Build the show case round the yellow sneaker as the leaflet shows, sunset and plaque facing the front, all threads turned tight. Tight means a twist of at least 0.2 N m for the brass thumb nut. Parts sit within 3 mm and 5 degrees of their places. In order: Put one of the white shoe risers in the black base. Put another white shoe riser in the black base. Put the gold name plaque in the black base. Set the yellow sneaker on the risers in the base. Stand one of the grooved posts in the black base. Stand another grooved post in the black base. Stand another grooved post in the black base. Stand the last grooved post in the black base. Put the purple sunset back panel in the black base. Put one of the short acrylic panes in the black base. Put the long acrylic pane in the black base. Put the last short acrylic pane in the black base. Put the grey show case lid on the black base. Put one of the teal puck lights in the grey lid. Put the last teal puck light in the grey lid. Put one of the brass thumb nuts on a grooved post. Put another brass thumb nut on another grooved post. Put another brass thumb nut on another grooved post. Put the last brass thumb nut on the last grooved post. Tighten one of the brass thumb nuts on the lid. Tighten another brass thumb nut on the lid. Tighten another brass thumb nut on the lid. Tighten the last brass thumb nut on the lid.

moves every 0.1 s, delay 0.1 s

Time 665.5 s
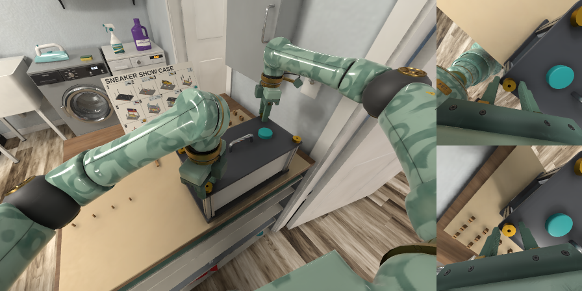C545 R542595385500600500513500401040e582540324 L491595306499600500537500593040e427564283 E480545

R500501500500454500500 L500500499500455500500
R500500500500450500500 L500500499500450500500e494484503
R500499500500449500500 L500500500500449500500
R500499500501449500500 L500499500500449500500
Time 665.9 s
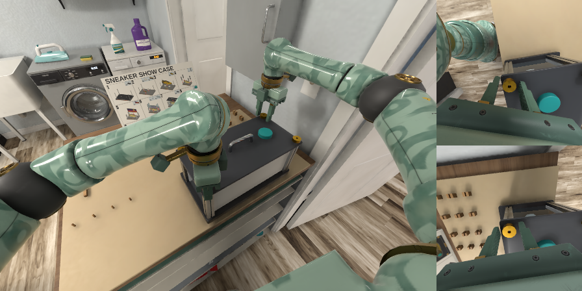C545 R542595385500600500576500435040e581544324 L491595306499600500466500594040e424557284 E480545

R500500499501449500500 L500499499500449500500
R500499499500449500500 L500499499500449500500e496482502
R500499500500448500500 L500499499500449500500
R500499500501449500500 L500499500500449500500
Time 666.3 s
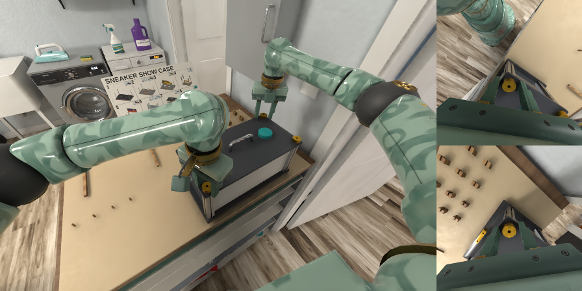C545 R542595385500600500600500507040e581547324 L491595306499600500410500543040e422548285 E480545

R500500499501449500500 L501499500500449500500
R500499499500449499500 L501499499500450500500
R499499500500449499500 L500500499500450500500
R499499500500449500500 L499500500500449500500e498485499
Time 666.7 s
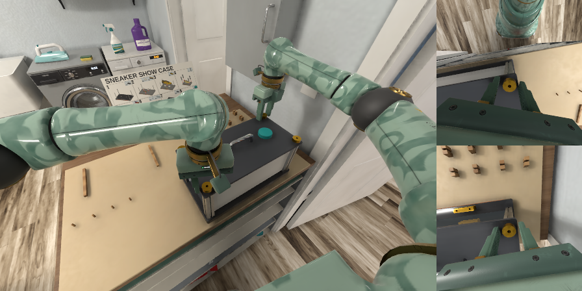C545 R542595385500600500574500568040e581549324 L491595306500600499403499478040e422541286 E480545

R500500499500449500500 L500499500500449500500
R500500500501449500500 L501499499499449500500
R500500500501449500500 L501499500500449500500
R500499499500449500500 L500499500500449500500
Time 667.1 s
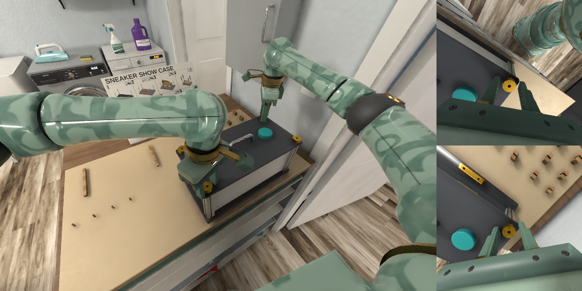C545 R541595385499600500496500600040e580553324 L491595306500600499454499411040e422531285 E480545

R500499499500449500500 L500499499500449499500
R500499500501449500500 L500499499500449499500
R500499500501449500500 L500499500500449500500
R500499499501448500500 L500499500499449500500
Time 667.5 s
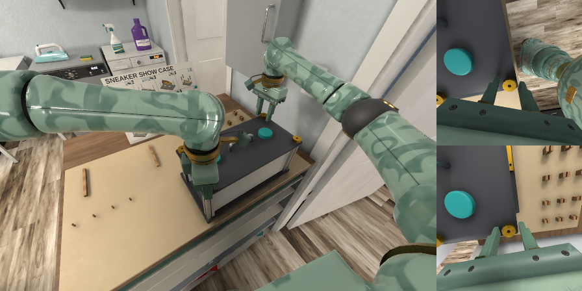C545 R541595385499600500427500569040e578555324 L491595306501600500530500405040e424522284 E480545

R500500499501449499500 L500499500499449500500
R500500500500449499500 L500500499500449500500
R500499500500449500500 L500500499500449500500
R500499499500449500500 L500499499500449500500
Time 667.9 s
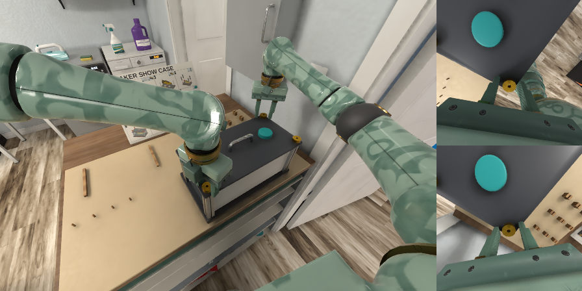C545 R541595385500600499400500507040e577558324 L491595306501600500583500445040e427515282 E480545

R500499499501450500500 L500498500500451500500
R500499500501455500500 L500499500500456500500
R500500500500465499460 L500499500500465499460
R500500500500490500500 L500500499500490499500
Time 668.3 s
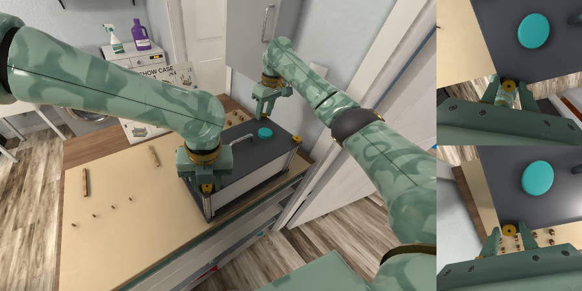C545 R541595385500600500419500442038e575560324 L491595307500600501599500511035e432506279 E480545

R501500500500515500500 L501500499500516500500
R501500499500535500500 L501500499500535500500
R500500499500547500500 L501500499500547500500e487517506
R500500499500551500500 L500500499500552500500
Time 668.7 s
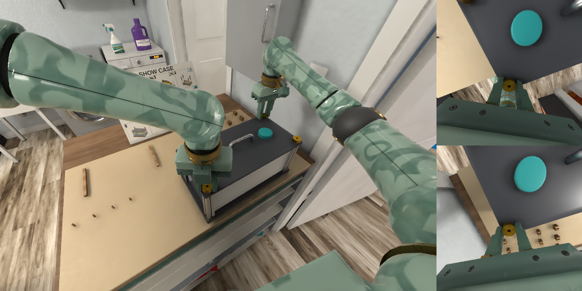C545 R542595385500600500403500476026e576559324 L491595306500600501596500474025e430510280 E480545

R500500499500551500500 L500500499500553500500
R500500499500552500500 L500500499500553500500
R500500499499552500500 L500500499500552500500
R499500499499551501500 L499500499500551500500
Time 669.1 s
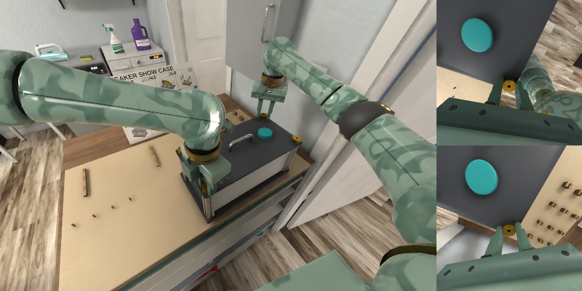C545 R542595385500600500409500542026e578556324 L491595306500600500557500418025e426517283 E480545

R499500499500551501500 L499500499500552500500
R499500499500551500500 L499500499500552500500
R499500499500552500500 L499501500500552500500
R498501499500551500500 L499501500500551500500
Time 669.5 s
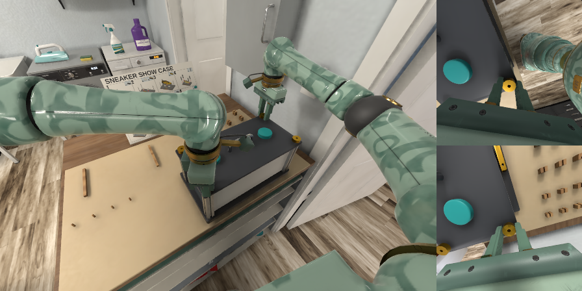C545 R542595385500600500465500594026e579553324 L491595306500600500483500402025e423527284 E480545

R498501500500551501500 L499501500500552500500
R498501500500551501500 L499501500500552499500
R498501500500552501500 L499501500500552499500
R498501500500552500500 L499501500500552500500
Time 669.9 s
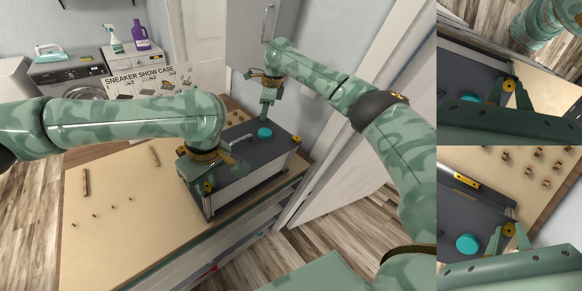C545 R542595385500600501541500591026e580550324 L491595306500600499418500443025e421536286 E480545

R498501500499551500500 L499501500500551500500
R498501501500551501500 L499501500500551500500
R499501501500551501500 L500501500500552500500
R499501501500551501500 L500501500500552500500
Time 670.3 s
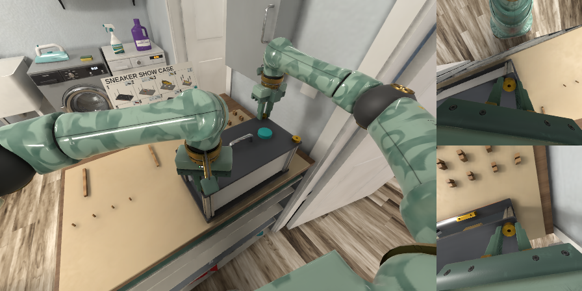C545 R542595385500600500593500537026e581547325 L491595307499600499401499516025e422544286 E480545

R499501501500552500500 L500501500500552499500e503524498
R499501501500552500500 L500501500500552499500
R499501501500551500500 L500501500500552500500
R500501501500551500500 L500501499500552500500
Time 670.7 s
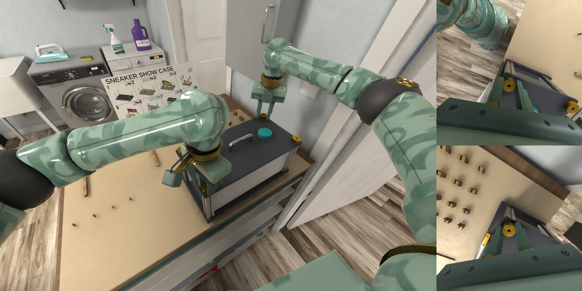C545 R541595385501600500588500453026e581544325 L491595307499600500450499586024e424555285 E480545

R500502501500552500500 L500502499500552500500e506524496
R500502500500552500500 L500502499499552500500
R500502500500550500500 L500502499499551499500
R501502500500545500500 L500502499499545499500
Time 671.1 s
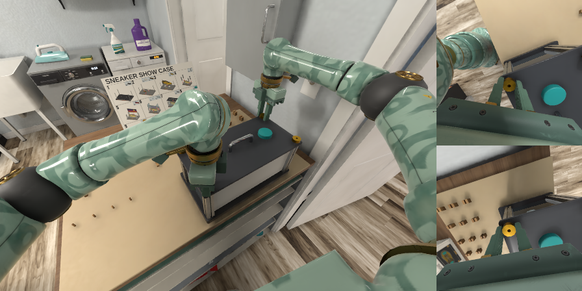C545 R541595385500600500530500405026e581541325 L491595307499600501525499597024e426563283 E480545

R501502500500537500500 L500502499500537500500
R501502499500521500500 L500502499500522500500
R501502499500507500500
hold
